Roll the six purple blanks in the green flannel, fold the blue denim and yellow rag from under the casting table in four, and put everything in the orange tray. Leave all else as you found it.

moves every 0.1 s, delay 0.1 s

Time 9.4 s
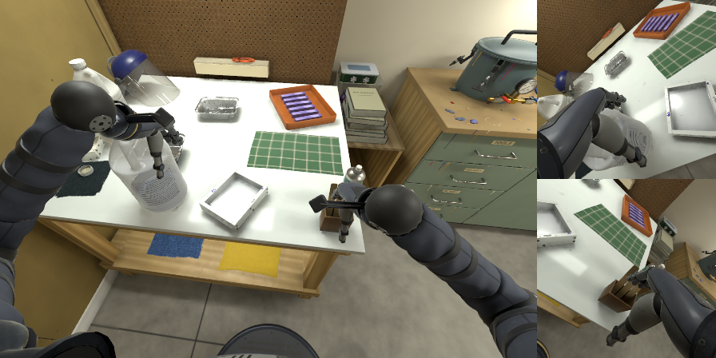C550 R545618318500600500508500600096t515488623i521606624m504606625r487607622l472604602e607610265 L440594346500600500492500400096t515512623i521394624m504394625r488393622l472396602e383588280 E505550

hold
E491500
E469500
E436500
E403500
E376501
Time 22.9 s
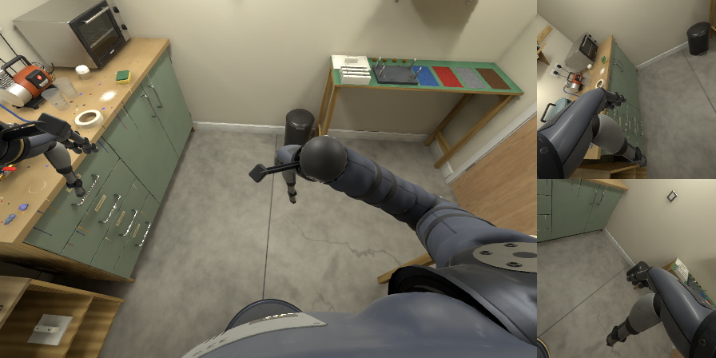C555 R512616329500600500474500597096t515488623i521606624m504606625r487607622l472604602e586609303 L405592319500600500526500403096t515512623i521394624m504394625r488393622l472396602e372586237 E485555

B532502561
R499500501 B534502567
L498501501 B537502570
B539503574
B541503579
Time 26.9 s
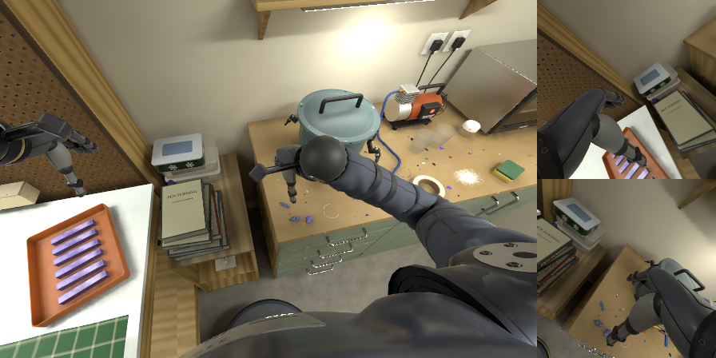C556 R512616329500600500474501597096t515488623i521606624m504606625r487607622l472604602e588608300 L405593319500600500526499403096t515512623i521394624m504394625r488393622l472396602e373586239 E485555

B514499499
B504499502
B499499508
B499499516
B500499524
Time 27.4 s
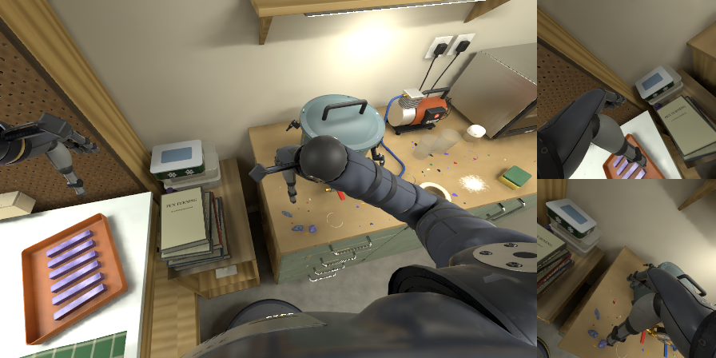C555 R512616329500600500474500596096t515488623i521606624m504606625r487607622l472604602e587609301 L405592319500600500526500403096t515512623i521394624m504394625r488393622l472396602e373587238 E485555

L498501501 B500499531
B500499537
R499500500 B500499542
L500499498 B500499548
B500499554
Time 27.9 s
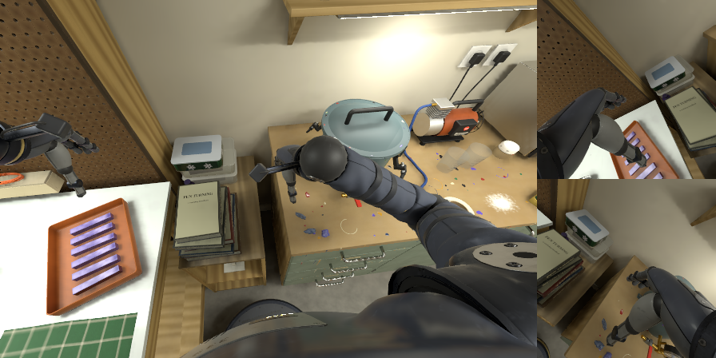C555 R512616329500600500474500597096t515488623i521606624m504606625r487607622l472604602e587609301 L405592319500600500526500403096t515512623i521394624m504394625r488393622l472396602e373586235 E485555

B500499560
R499500500 B500499565
B500499569
L499500499 B500499573
B500499576
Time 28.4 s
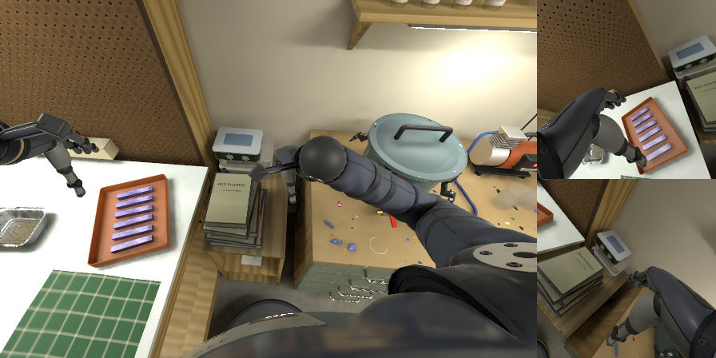C555 R512616329500600500474500597096t515488623i521606624m504606625r487607622l472604602e586609302 L405592319500600500526500403096t515512623i521394624m504394625r488393622l472396602e372586234 E485555

B500499580
B500499582
R499500500 L500500499 B501499584
B501499585
B500499586
